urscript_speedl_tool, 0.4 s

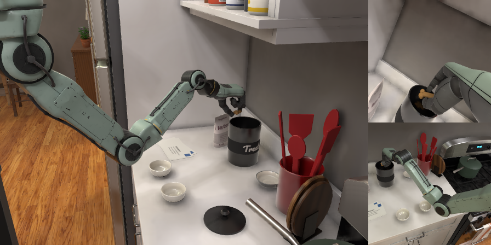R 206 477 1234, 31 91 26, 88 -39 29, 9, tips 20 36 148, 21 75 150, 8 54 76, -13 52 67. Camera 707, 0 39 92, 100 0 0

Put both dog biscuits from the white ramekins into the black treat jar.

speedl(in_tool([-0.001, 0.094, 0.043, 0.10, -0.30, -0.03]), a=5)
rq_move(255)
set_thumb([0.000, 0.000, 0.000])
set_index([0.000, 0.000, 0.000])
set_middle([0.000, 0.000, 0.000])
set_ring([0.000, 0.000, 0.000])
